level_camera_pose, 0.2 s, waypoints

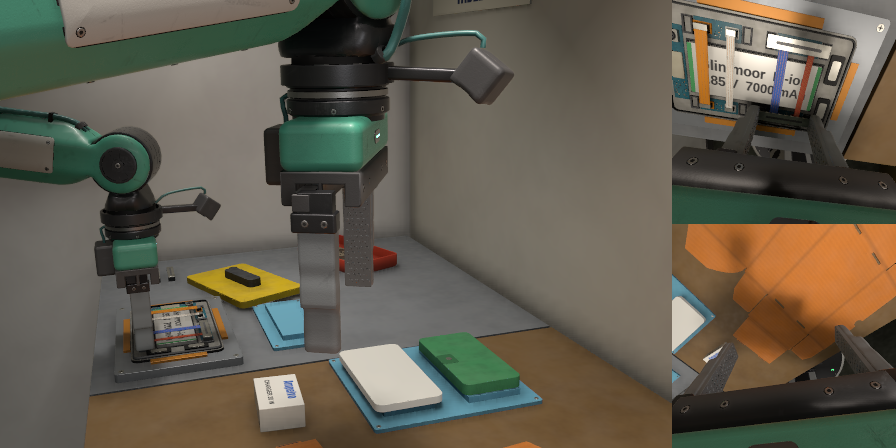R 0 159 443, 0 100 0, -21 0 -98, 110. L -243 324 804, 0 100 0, 28 0 -96, 55. Base. Camera 353, -1 24 97, 100 3 0
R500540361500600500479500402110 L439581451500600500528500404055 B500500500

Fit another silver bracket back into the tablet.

L439580451501600501528501404070
